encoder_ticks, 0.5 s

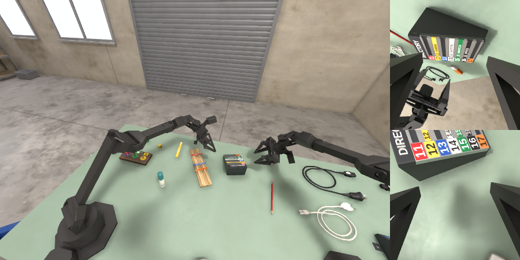R joints 20 24 91 40 56 96, 490 -197 85, 5 58 -81, 99 -10 -1, 66. L joints 33 44 55 46 66 -50, 496 25 110, -11 -71 -70, 91 20 -36, 60. Camera -76 16 680, 77 15 -63, 19 -98 0
2278,2321,3083,2501,2681,3138,66,2426,2554,2671,2567,2802,1480,60

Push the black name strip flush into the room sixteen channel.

done
